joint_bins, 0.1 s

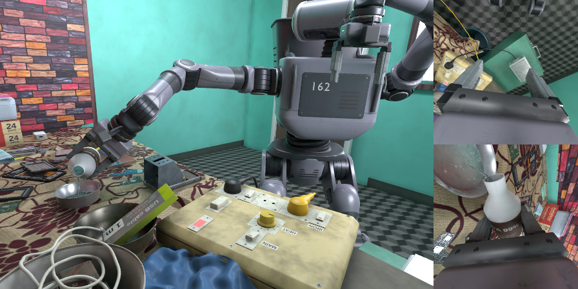R joints 100 61 -122 58 -124 72 0, 493 -707 808, 5 -74 -67, 16 -65 74, 60. L joints 129 -2 -98 65 -51 98 -112, 402 -39 1037, 0 0 -100, 0 100 0, 94. Torso joints 227. Camera 1110 -328 1053, -96 -7 -28, -8 100 3

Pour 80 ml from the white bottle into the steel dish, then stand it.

129 128 128 128 128 128 128 138 128 128 128 128 128 128 128 255 128
